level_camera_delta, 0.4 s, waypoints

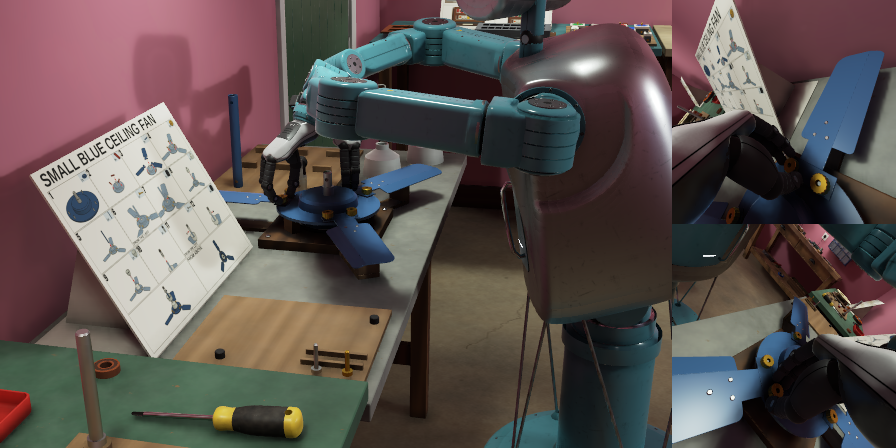R 18 538 1638, -1 100 -1, -4 -1 -100, 20, tips 15 29 124, 24 64 126, 7 64 125. L -108 539 1565, 0 100 0, 70 0 72, 20, tips 16 -29 124, 24 -64 125, 7 -64 125. Base. Camera 616, -1 36 93, 100 2 0

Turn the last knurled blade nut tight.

R500501500501504500491t500504500i500495499m499497499 L500500500500505500492t499495501i500503500m500506501 B500500500
